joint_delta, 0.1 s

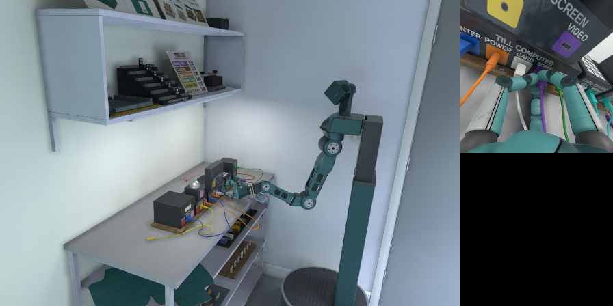R joints -25 10 106 18 -37 83, 621 194 885, 97 -9 -25, -9 -100 -1, 4, tips 0 -5 148, 10 6 152, -13 7 152. Torso joints 556. Base. Camera -74 1833 1671, 36 -88 -30, -92 -39 4

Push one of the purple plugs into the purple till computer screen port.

R506503498505484478496t500506496i480489487m520488487 B500500500
